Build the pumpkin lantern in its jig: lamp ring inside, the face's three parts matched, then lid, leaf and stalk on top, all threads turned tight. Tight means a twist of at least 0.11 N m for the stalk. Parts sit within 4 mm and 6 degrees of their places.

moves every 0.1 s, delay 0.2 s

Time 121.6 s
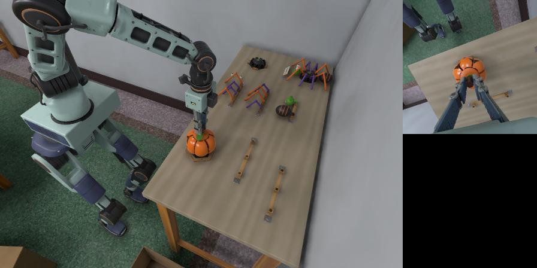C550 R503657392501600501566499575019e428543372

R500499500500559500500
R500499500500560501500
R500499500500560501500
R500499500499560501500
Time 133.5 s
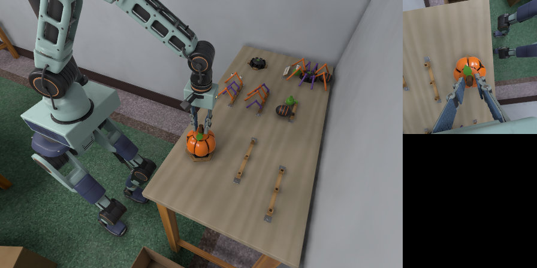C550 R503657393500600501401500511030e430537400

R500500500
hold
hold
R500500500500511500500
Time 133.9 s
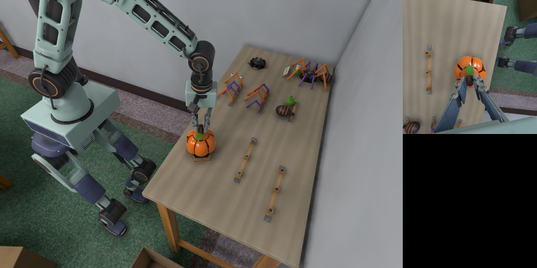C550 R503657393500600501400500502019e430537400

R500500500500531500500
R500500500500545500500
R500500500500548500500
R500500500500549500500
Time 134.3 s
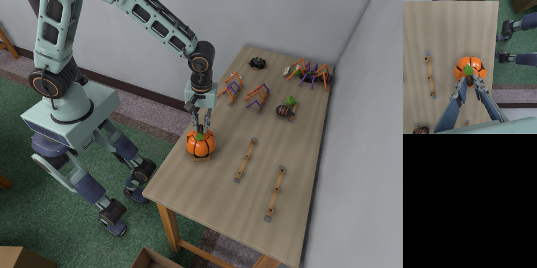C550 R503657393500600501405500531019e430537402

R500500500500549500500
R499500500500539500500
R499500500500519500500
hold
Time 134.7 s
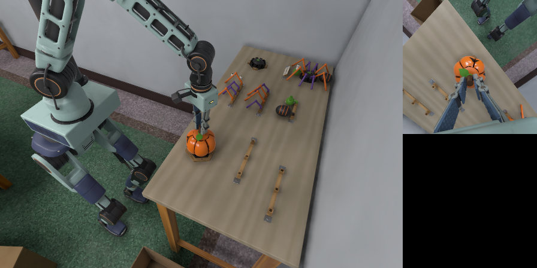C550 R503657393501600501448500585021e430537407

hold
hold
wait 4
R500501500501500501530
hold
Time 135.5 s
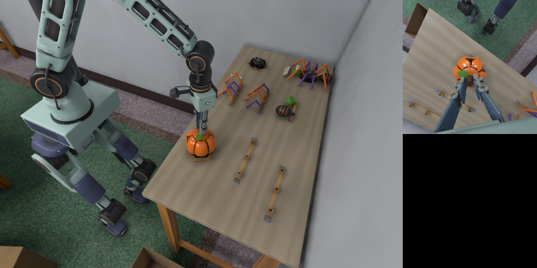C550 R503657392501600501456500590020e430537407

R500500500500500500500
hold
hold
hold
